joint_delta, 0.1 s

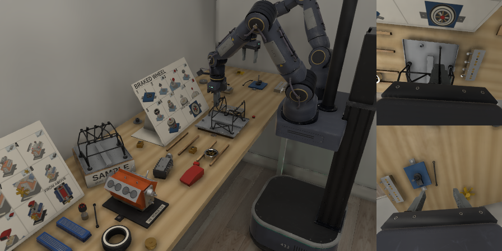R joints 14 30 6 87 -26 62 -77, 502 -328 145, 0 0 -100, 98 -18 0, 70. L joints 8 26 8 110 -32 48 23, 430 235 101, 0 -1 -100, 3 -100 1, 3. Torso joints 503. Base. Camera -189 1421 751, 48 -72 -50, -84 -54 -3

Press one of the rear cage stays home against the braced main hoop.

R500501500500500499500500 L500502500497501502499517 B500500500
